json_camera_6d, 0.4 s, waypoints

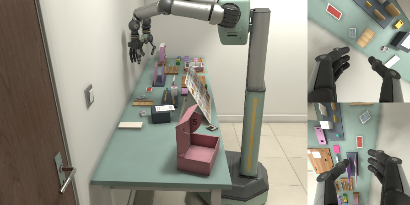R -45 -369 2136, 5 92 40, -100 3 6, 46, tips 0 -33 145, 23 31 147, 0 31 147, -23 31 147. L -115 -287 1960, 5 92 39, 42 33 -84, 47, tips 0 34 145, 23 -31 147, 0 -31 147, -23 -31 147. Base. Camera 814, -5 -92 -40
{"right": {"position": [-0.045, -0.369, 2.136], "rotation": [-0.045, 0.402, -0.915, -0.998, 0.026, 0.060], "gripper": 0.046, "thumb": [0.000, -0.033, 0.145], "index": [0.023, 0.031, 0.147], "middle": [0.000, 0.031, 0.147], "ring": [-0.023, 0.031, 0.147]}, "left": {"position": [-0.115, -0.287, 1.960], "rotation": [0.904, -0.208, 0.374, 0.424, 0.328, -0.844], "gripper": 0.047, "thumb": [0.000, 0.034, 0.145], "index": [0.023, -0.031, 0.147], "middle": [0.000, -0.031, 0.147], "ring": [-0.023, -0.031, 0.147]}, "base": [0.000, 0.000, 0.000]}

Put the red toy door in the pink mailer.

{"right": {"position": [-0.046, -0.369, 2.136], "rotation": [-0.044, 0.402, -0.915, -0.998, 0.027, 0.060], "gripper": 0.046, "thumb": [0.000, -0.033, 0.145], "index": [0.023, 0.030, 0.147], "middle": [0.000, 0.031, 0.147], "ring": [-0.023, 0.030, 0.147]}, "left": {"position": [-0.116, -0.287, 1.961], "rotation": [0.904, -0.209, 0.373, 0.424, 0.329, -0.844], "gripper": 0.047, "thumb": [0.000, 0.033, 0.145], "index": [0.023, -0.031, 0.147], "middle": [0.000, -0.031, 0.147], "ring": [-0.023, -0.031, 0.147]}, "base": [0.018, -0.040, 0.007]}
